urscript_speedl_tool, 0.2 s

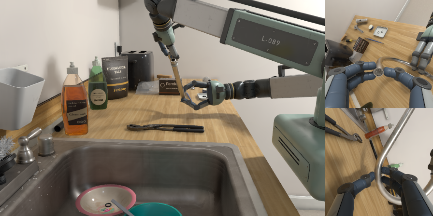R 80 238 1088, -99 9 -9, -11 -95 30, 9, tips 0 -15 144, 12 12 146, -12 11 146. L 33 101 1158, 21 73 65, 43 53 -73, 13, tips 0 17 129, 12 -13 130, -12 -13 131. Camera 1227, 0 25 97, 100 -1 0

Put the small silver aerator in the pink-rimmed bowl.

speedl(in_tool([0.000, 0.000, 0.000, 0.00, 0.00, 0.00]), a=5) # right
rq_move(255) # right
set_thumb([0.000, 0.000, 0.000]) # right
set_index([0.000, 0.000, 0.000]) # right
set_middle([0.000, 0.000, 0.000]) # right
speedl(in_tool([-0.002, 0.000, 0.001, 0.02, -0.07, -2.26]), a=5) # left
rq_move(255) # left
set_thumb([0.000, 0.000, 0.000]) # left
set_index([0.000, 0.005, 0.001]) # left
set_middle([0.000, 0.005, -0.001]) # left
